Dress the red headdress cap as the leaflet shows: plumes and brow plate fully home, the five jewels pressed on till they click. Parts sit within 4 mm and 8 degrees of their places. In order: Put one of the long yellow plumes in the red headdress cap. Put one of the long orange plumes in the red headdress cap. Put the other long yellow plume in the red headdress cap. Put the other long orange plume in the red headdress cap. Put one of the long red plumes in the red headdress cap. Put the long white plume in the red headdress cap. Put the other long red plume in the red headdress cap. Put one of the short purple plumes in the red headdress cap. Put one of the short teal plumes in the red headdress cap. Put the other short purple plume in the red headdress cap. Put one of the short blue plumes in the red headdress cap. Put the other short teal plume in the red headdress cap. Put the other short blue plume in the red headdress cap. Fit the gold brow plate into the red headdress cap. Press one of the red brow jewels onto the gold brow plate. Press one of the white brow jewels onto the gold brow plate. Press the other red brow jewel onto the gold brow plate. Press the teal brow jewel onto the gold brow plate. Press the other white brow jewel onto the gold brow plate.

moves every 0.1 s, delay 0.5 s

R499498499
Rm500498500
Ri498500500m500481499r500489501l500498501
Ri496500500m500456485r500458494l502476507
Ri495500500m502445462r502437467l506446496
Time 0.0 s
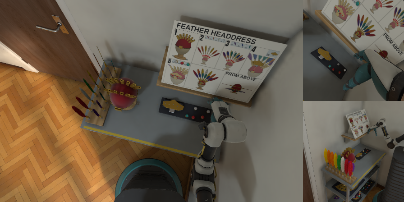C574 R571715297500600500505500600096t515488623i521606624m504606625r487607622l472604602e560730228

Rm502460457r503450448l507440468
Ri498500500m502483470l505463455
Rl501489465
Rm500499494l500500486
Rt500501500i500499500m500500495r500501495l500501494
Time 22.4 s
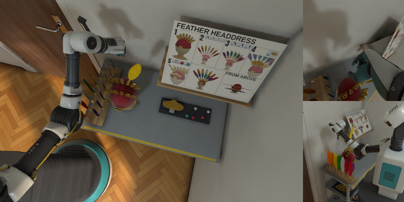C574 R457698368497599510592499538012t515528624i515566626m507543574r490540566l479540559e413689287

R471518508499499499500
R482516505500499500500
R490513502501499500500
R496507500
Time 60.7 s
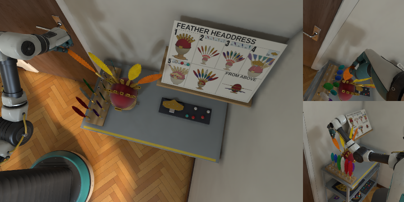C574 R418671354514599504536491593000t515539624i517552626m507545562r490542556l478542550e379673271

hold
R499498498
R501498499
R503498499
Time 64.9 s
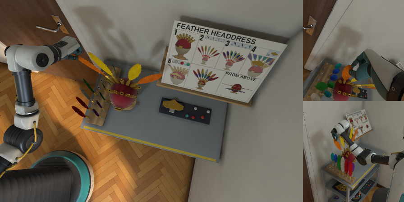C574 R425680352517598507536487592007t515530624i516562625m507543565r490541559l478541553e384681266

R498480490497502500500r500500502
R501490483499506502500m500500502r500500502l500500501
R502500475502510503500m500500502l500500501
R501509469504513505500
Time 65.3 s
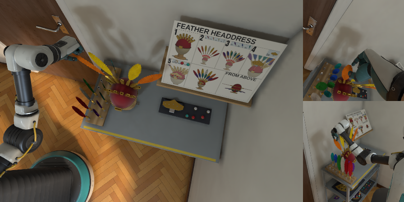C574 R424677352517598507536487592011t515528624i515565625m507543569r490541562l478539557e383679267

R498513467506515507500m500500501
R496516467508515508500
R494518468509515508500
R493519468509515508500
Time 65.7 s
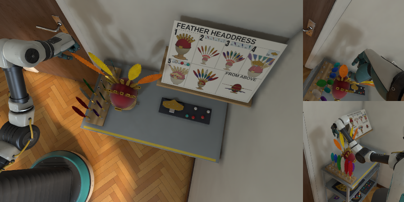C574 R424672346516599505543489590012t515528624i515566625m506544573r490541565l479539559e385680266

R492520467509515508500
R491521466509514509500
R490522465509514509500
R489523465508514509500
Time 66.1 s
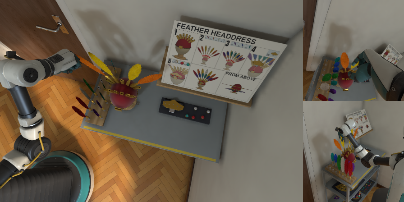C574 R423678333508599512562486577012t515528624i515566625m506544574r490541565l479539559e392693253

R488525465507515510500
R487528466506515510500
R486530468505514510500
R487532475503511508500
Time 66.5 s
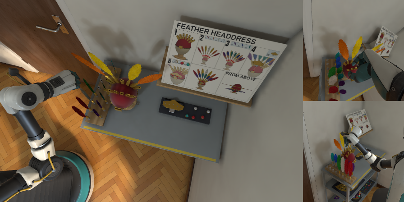C574 R419689318499596527581485557012t515528624i515566625m506544574r490541565l479539559e403702232

R490532484502508506500
R492528496501504504500
R495521504
R496512505499500500500
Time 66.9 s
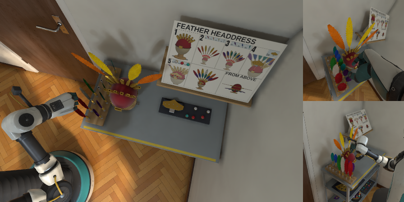C574 R414701303493592538593492537012t515528624i515566625m506544574r490541565l479539559e414701209

hold
hold
hold
hold
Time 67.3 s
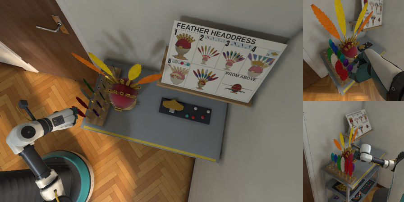C574 R412713299490591540595497530012t515528624i515566625m506544574r490541565l479539559e408708203

hold
R499499502
hold
hold
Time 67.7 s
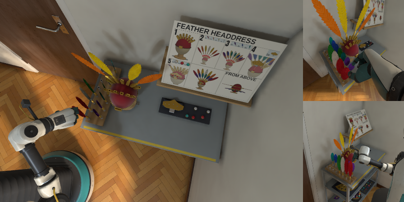C574 R411715300490591540596497530012t515528624i515566625m506544574r490541565l479539559e406710203

R498499501
hold
hold
R497504503
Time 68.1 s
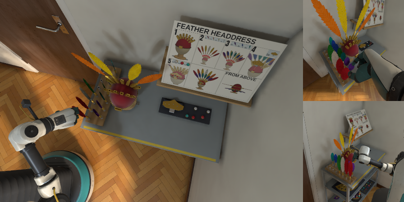C574 R412715300490591540596497529012t515528624i515566625m506544574r490541565l479539559e406710204

R497510506
R496514508
R496514508
R497512506
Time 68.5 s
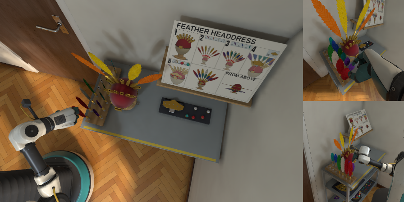C574 R412715300490591540596497529012t515528624i515566625m506544574r490541565l479539559e406710204

R498508504
R499504502
hold
hold
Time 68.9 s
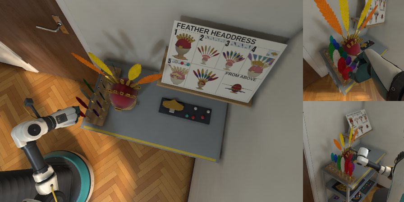C574 R411721303490591539596497530012t515528624i515566625m506544574r490541565l479539559e398716206

R498499500t500504500i500496500
hold
Rt500504500i500496500
Rt500503500i501496500
